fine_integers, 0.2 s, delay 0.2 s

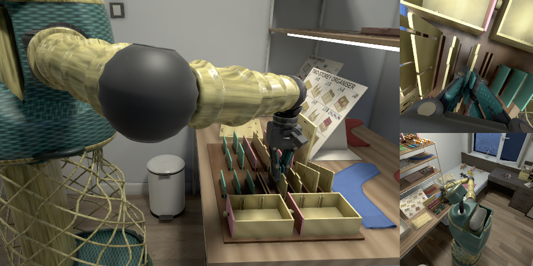R 647 -371 62, 0 -1 -100, -99 13 0, 3. Base. Camera 299 -1028 460, 17 91 -37, 98 -18 1
64702,-37077,6168,20668,-23577,104,332,0,0,0

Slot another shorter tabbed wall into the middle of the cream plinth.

64627,-36956,9740,21089,-23219,97,0,0,0,-4
